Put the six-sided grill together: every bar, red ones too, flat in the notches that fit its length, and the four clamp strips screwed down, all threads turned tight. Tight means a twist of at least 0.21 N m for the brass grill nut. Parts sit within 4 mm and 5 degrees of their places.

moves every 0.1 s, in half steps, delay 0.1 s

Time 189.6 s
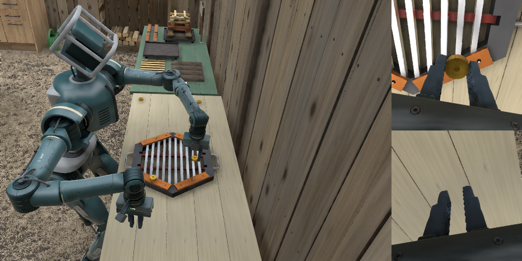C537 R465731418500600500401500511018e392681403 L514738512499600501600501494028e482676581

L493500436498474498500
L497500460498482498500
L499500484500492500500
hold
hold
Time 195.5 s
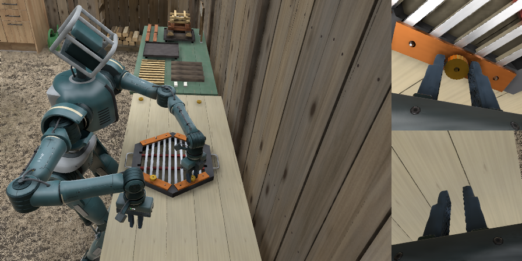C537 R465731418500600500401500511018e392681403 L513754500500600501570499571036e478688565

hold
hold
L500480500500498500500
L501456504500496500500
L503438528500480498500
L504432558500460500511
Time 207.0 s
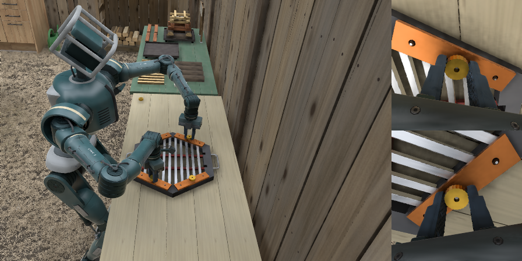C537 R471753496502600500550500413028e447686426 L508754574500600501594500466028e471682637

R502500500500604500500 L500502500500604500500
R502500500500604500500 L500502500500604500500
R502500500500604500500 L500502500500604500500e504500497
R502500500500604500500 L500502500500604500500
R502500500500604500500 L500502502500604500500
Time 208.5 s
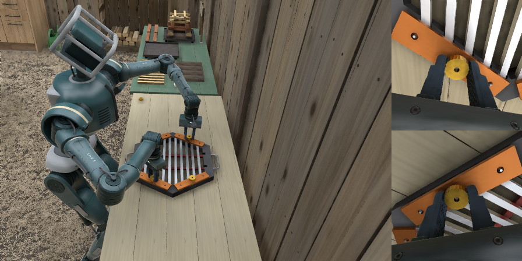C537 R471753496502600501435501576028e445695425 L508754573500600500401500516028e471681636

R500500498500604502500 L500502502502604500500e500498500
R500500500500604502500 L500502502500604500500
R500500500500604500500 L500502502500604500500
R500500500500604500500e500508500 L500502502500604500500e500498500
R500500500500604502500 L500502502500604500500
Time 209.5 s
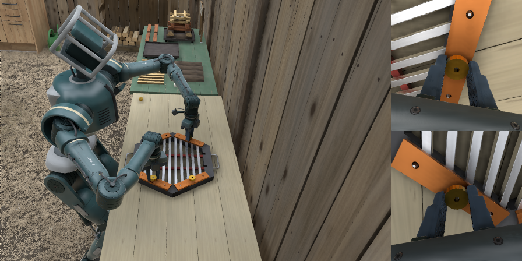C537 R471753496501600501595498531028e444700426 L508754574500600500552500585028e471680637

R500500500500522500500 L500502502500522500500
hold
hold
R500500500500500500510 L500502500500498500510
R500500500500500500509
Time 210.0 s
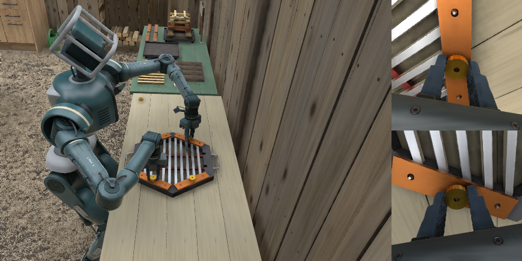C537 R471753496501600501599498513028e444702426 L508754574500600500567500574028e471681637

L500502500500500500500
hold
R500500500500492500500 L502498500500492500500
R500500500500454500500 L502498500500454500500e500492500
R500500500498412500500 L500500500500412500500
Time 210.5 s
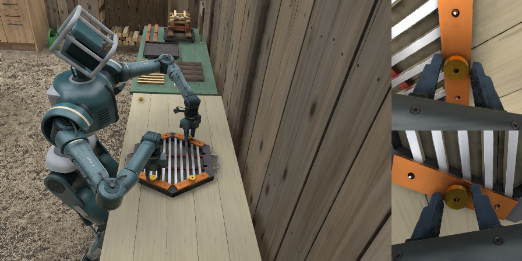C537 R471753496501600501598499520037e444702426 L508755574500600500561500579038e471681637

R500500500500394500500 L500500500500394500500
R500500500500392500500 L500500500500390500500e500500500
R500500500500392500500 L500498500500390500500
R500500500500390500500 L500498498500390500500
R500500500500390500500 L500500500500390500500e500498500
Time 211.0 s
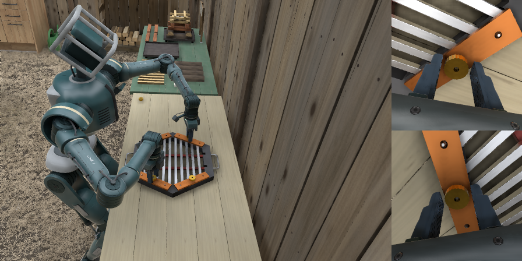C537 R471753496501600500536500593037e445699426 L508754574500600500467500594038e471681637

R500500500500392500500 L500500500500390500500
R500500500500392500500 L500500500500390500500
R500500500500390498500 L500502500500390502500e501500496
R500500500500390498500 L500500500500390502500
R500500500500392500500e501486496 L500498500500390500500
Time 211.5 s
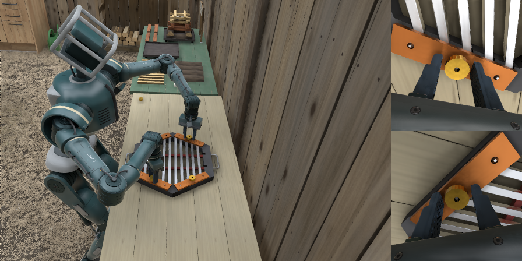C537 R471753496502600500438501579037e445696425 L508755574500600501402500519038e471681636

R500498500500392500500 L500500500500390500500
R500500500500392500500 L500500500500390500500
R500500500500392500500 L500500500500390500500e500500500
R500500500500392500500 L500500500500390500500
R500500500500390500500 L500500500500390500500
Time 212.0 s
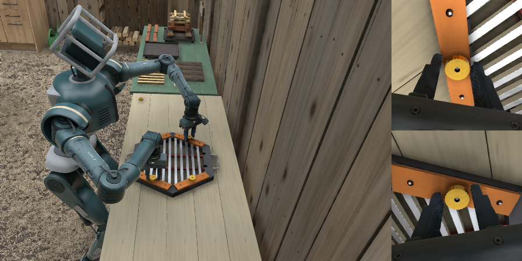C537 R471753496502600500401502488037e446693425 L508754574500600501435501424038e471681637

R500500500500390500500e504484501 L500500500500390500500e502498502
R500500500500390500500 L500500500500390500500
R500500500500392500500 L500498500500390500500
R500500500500392500500 L500498500500390500500e500500502
R500500500500392500500 L500500500498390500500
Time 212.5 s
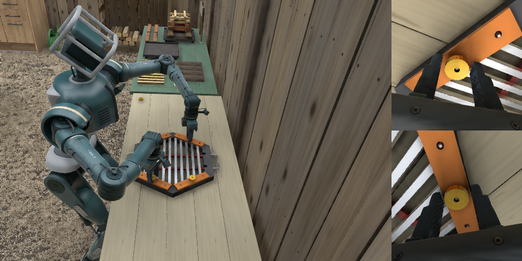C537 R471753496501600501460501408037e447689425 L508754574500600501533501406038e471682637

R500500500500390500500 L500500500498390500500e499498504
R500500500500390500500 L500500500500390500500
R500500498500390498500 L500500500500390500500
R500500498500400498500 L500500500500398500500e502500500
R500500500500438500500 L498500500500436500500
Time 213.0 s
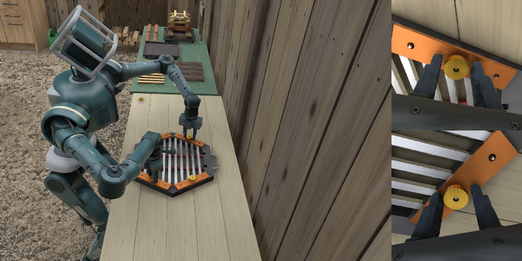C537 R471753496501600501558500418037e447687425 L508754574500600500598500480038e471682637

R500500502500478500500 L500500500500478500500
hold
R500500500500500500463 L500500500500500500463
hold
hold
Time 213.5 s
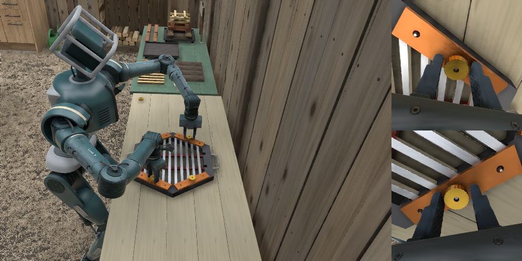C537 R471753496501600501572500431030e447687425 L508754574500600500600500499031e471682637

hold
R502500500498508500500 L500500500500508500500
R502500500500546500500e503494504 L500500500500548500500
R502500500500588500500 L500500500500588500500
R502500498500606500500 L500500500500606500500
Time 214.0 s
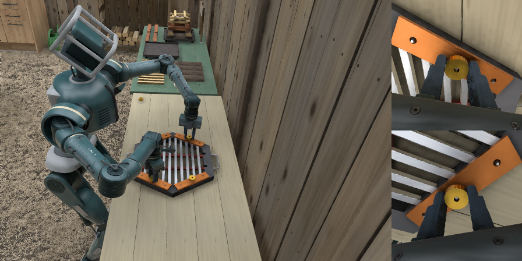C537 R471753496501600500554500416028e447686426 L508754574500600500597500474028e471682637

R502500498500610500500 L500500500500608500500e504498497
R502500498500612500500 L500500500500610500500
R502500498500612500500 L500500500500610500500
R502500498500612500500 L498500500500610500500e500498502
R502500498500612500500 L498500500500610500500
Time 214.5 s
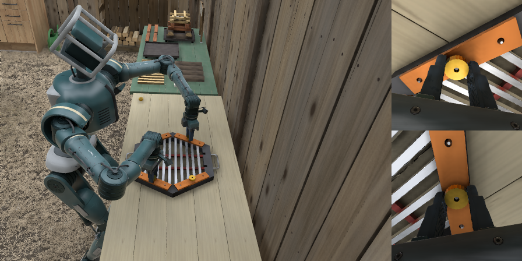C537 R471753496501600500455501411027e447689425 L508754574500600500528501404028e471682637

R502500498500612500500 L498500502500610500500e500496502
R502500498500612500500 L498500502500610500500
R502500498500610500500 L498500502500610500500
R502500498500612500500 L498500502500610500500e500496502
R502500498500612500500 L498500502502610500500
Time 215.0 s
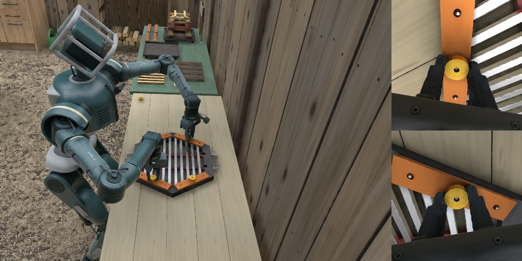C537 R471753497501600501400501494027e446692425 L508754573500600500431500428028e471682637

R500500498498610500500e500506500 L498500502502610500500
R500500498498610500500 L500500502500610500500e500498502
R500500498500612500500 L501500504500610500500
R500500498500612500500 L501500504502610498500
R500500498500610502500e498508498 L501500504502608498500e500496500
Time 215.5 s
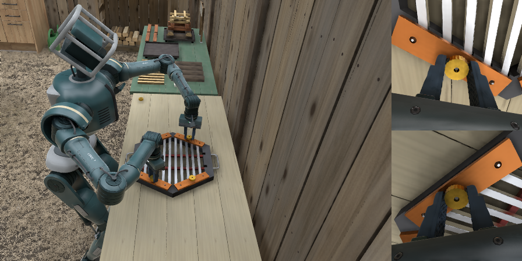C537 R471753496502600500445501584027e446695425 L508754573500600500403500524028e471681637

R500500498500610502500 L501500504500608500500
R500500498500610502500 L501500504500610500500
R500500498500610500500 L503500504502610498500e498494500
R500500498500610500500 L502500502502610498500
R500500498500610500500 L502500502500610498500
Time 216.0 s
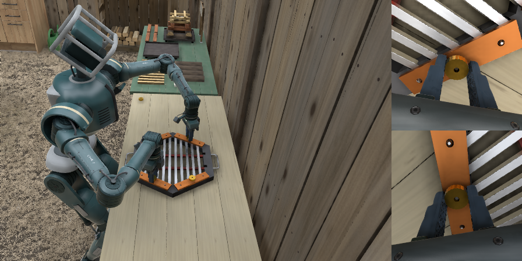C537 R471753496501600500545499589027e445698425 L508754573500600501471499596028e471681636

R500500500500608502500 L502500502500610500500
R500500500500610502500e498510500 L502500502500610500500e500496500
R500500500500602500500 L502500502500602498500
R500500500500564500500 L502500502500564498500
hold
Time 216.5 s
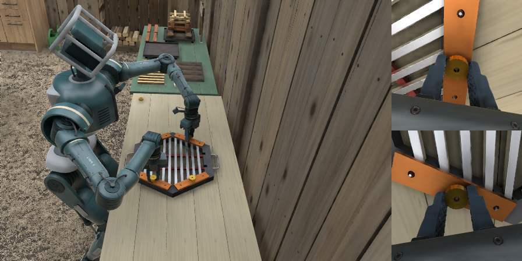C537 R471753496501600500599499514027e444701426 L508754574500600500563500578028e471680636

hold
hold
R500500500500500500510 L502500500500500500510
L502500500500500500509
L500500500
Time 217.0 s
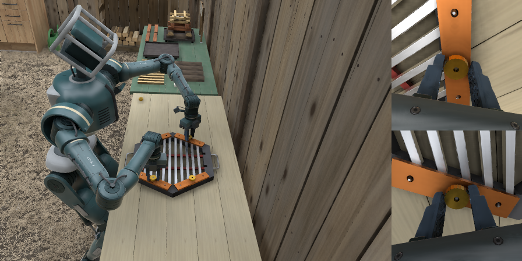C537 R471753496501600500600499509035e444702426 L508754574500600500566500575037e471681637

hold
R500500500500474500500 L500500500500474500500
R500500500500430500500 L500500500500430500500e498496502
R500500500500402500500 L500500500500400500500
R500500500500392500500 L500498500500392500500
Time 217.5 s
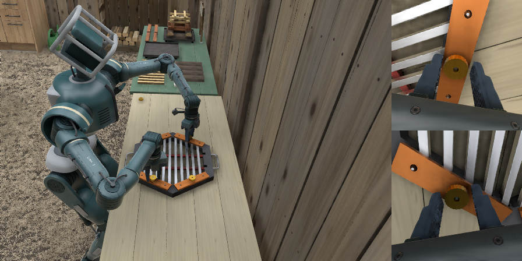C537 R471753496501600500590499543037e444701426 L508754574500600500537500593037e471680637

R500500500500390500500 L500500500500390500500e500498500
R500500500500392500500 L500502500500390500500
R500500500500390500500 L500500500500390500500
R500500500500390500500 L500500500500390500500e500500500
R500500500500390498500 L500500500500390500500
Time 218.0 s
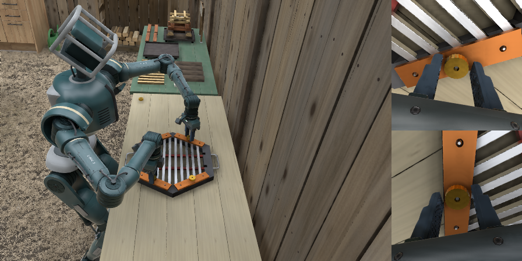C537 R471753496501600500509500600037e445698426 L508754574500600500438500579037e471681637

R500500500500390500500 L500500498500392500500
R502500500500390500500e504482497 L500500500500392502500e502498498
R500500500500390500500 L500500500500390502500
R500500500500392500500 L500500500500390500500
R500500500500392500500 L500500500500390500500
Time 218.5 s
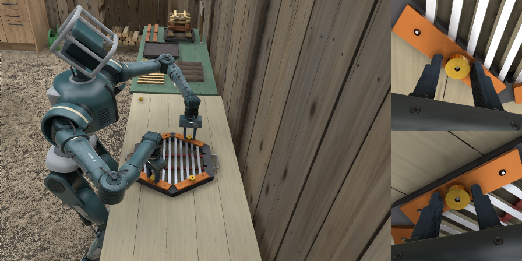C537 R471753496501600500419501558037e446694425 L508754574500600501401500487037e471681636

R500500500500390500500 L500500502500390500500e500498498
R500500500500390500500 L500500500500390500500
R500500500500390500500 L500498498500390500500
R500500500500390500500e502484498 L500500500500390500500e500500500
R500500500500390500500 L500500500500390500500
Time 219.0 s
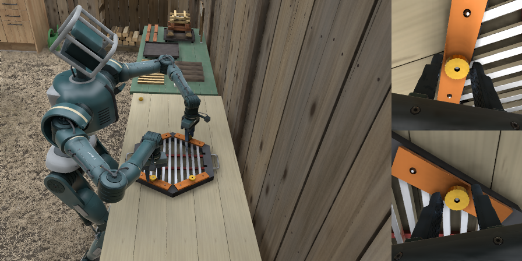C537 R471753496501600500409501459037e446692425 L508754574500600501462501408037e471682636

R500500500500390500500 L500500500500390500500
R500500500500390500500 L500500500500390500500e501500504
R500500500500392500500 L500500500500392500500
R500500500500392500500 L500500500500392500500
R500500500500390500500 L500500500500390500500e500498502
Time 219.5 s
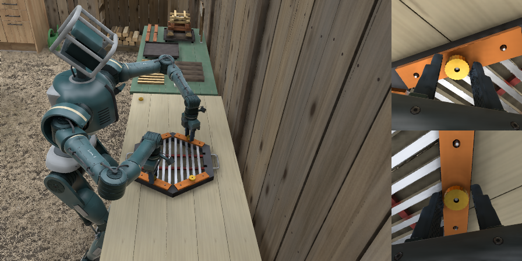C537 R471753496501600500489501401037e447689425 L508754574500600501560501420037e471682637

R500500500500390500500 L500500500500390500500
R500498500500390500500e505482503 L500500500500390500500
R500500500500416500500 L500500500500416500500
R500500500500460500500 L500500500500460500500
R500500500500490500500
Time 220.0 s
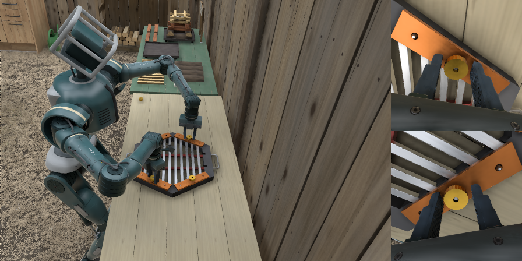C537 R471753496501600501571500429037e447686426 L508754574500600501600500497037e471682637

hold
R500500500500500500463 L498502500500500500463
hold
L500500500
hold
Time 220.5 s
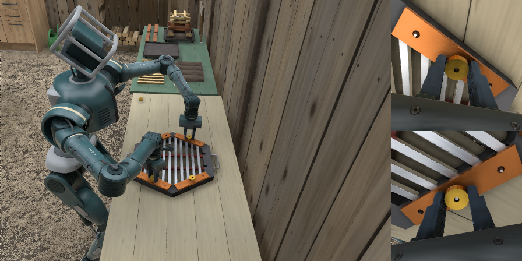C537 R471753496501600501572500431028e447686426 L508754574500600501600500498028e471682637

R500500498498526500500 L500500500500526500500
R500500498498570500500 L500500500500570500500e502492500
R500500498500600500500 L500500500500600500500
R500500498500608500500 L500500500500608500500
R500500498500610500500 L500500500500610500500e500498502
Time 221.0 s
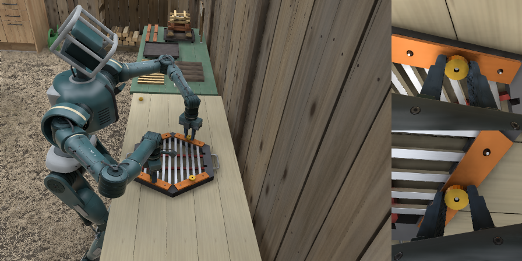C537 R471753496501600500525500403028e447687426 L508754574500600501584501446028e471682637

R500500498500610500500 L500500500500610500500
R500500498500610500500 L500500500500610500500
R500500498500610500500 L498500500500610500500e500498502
R500500498500610500500 L498500500500608500500
R500500498500612500500 L498500502500610500500
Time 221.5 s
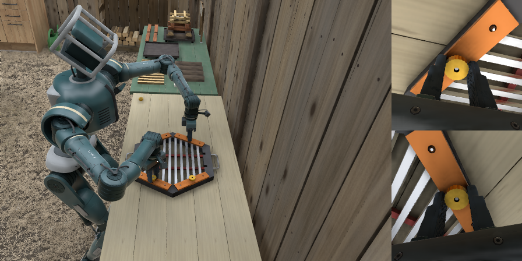C537 R471753496501600500429501430028e447690425 L508754574500600501496501400028e471682636

R500500498500610500500 L498500502500610500500e500496502
R500500498500610500500 L498500502500610500500
R500500498500610500500e498506498 L498500502500610500500
R500500498500610500500 L498500502502610500500
R500500498500610502500 L500500502502610500500e502494500
